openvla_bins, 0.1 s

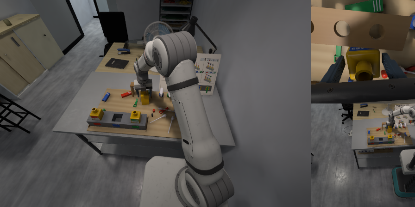R -77 -61 836, 0 62 78, 100 -8 6, 72. Base. Camera 1489, 0 -63 -78

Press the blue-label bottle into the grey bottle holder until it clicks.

128 128 128 128 129 128 80 128 128 128
